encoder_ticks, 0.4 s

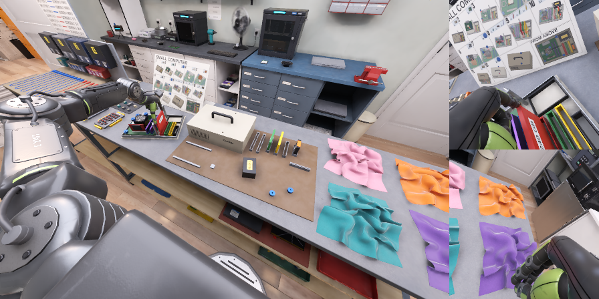R joints 131 105 -113 129 -119 90 -124, 348 -469 219, 0 0 -100, 82 -57 0, 0, tips 14 43 123, 24 50 125, 6 51 126, -10 41 60, -21 40 55. L joints 100 76 -115 63 89 -41 17, 506 649 110, 0 0 -100, -90 -44 0, 66, tips 16 6 124, 15 -105 124, 6 -45 62, -10 -43 56, -22 -42 50. Torso joints 464. Base. Head 28 48. Camera 91 38 572, 59 31 -74, 47 -88 0
3540,3239,764,3518,699,3070,640,0,14,43,123,24,50,125,6,51,126,-10,41,60,-21,40,55,3182,2915,735,2765,3058,1581,2243,66,16,6,124,15,-105,124,6,-45,62,-10,-43,56,-22,-42,50,464,0,0,2048,2367,2593

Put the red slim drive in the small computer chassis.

3540,3239,764,3518,699,3070,640,0,16,46,123,24,49,125,5,49,124,-10,42,60,-21,41,54,3185,2917,735,2773,3051,1579,2251,51,16,-13,126,15,-86,128,6,-45,62,-10,-43,56,-21,-41,51,464,0,0,2048,2367,2593
